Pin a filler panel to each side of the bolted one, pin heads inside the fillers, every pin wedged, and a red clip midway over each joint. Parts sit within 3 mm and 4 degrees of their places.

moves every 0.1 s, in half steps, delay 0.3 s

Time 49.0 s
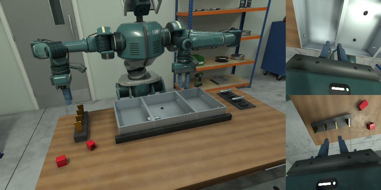C527 R418587416500600500522500402030e373541475 L548598456502600496401502490025e617543484

L393498483502560498500
L394498481502560500500
L394498481502562500500
L394500481502562500500
L394500481502562502500
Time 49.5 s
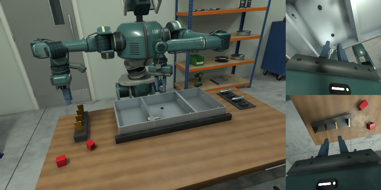C527 R418587416500600500522500402030e373541475 L515598450502600498415502553025e585543460

L396502481502560502500
L400506482502558502500
L423522485500544502500
L451536489500528502500
L477534493500514500500
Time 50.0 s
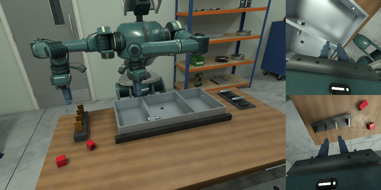C527 R418587416500600500522500402030e373541475 L486598445501600500459500591025e556543454

L493524496
L500516498
L500510498
hold
L500500500
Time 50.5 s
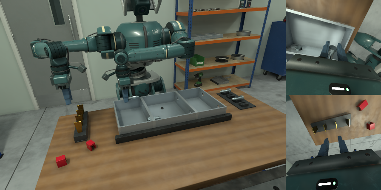C527 R418587416500600500522500402030e373541475 L476606443500600500477500597025e549547455

hold
hold
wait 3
L500514500500502500500
L500532500
L502546502498502498500
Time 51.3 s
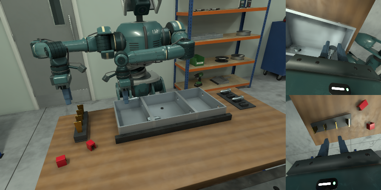C527 R418587416500600500522500402030e373541475 L476607443500600500477500597025e549547455

L507550504
L516536503
L527516506
L537504508
L543500509
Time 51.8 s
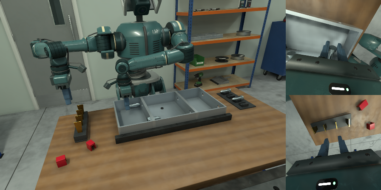C527 R418587416500600500522500402030e373541475 L477617443501600500479501598025e549552455

L547498510
L547498508
L536500506
L524500503
L516500501
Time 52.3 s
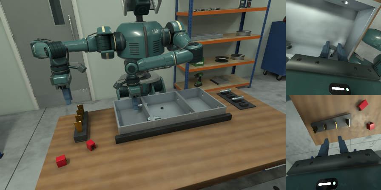C527 R418587416500600500522500402030e373541476 L488618446501600499478501598025e559552455

L510500500500500500515
L504500499500500498513
hold
L498500502
hold
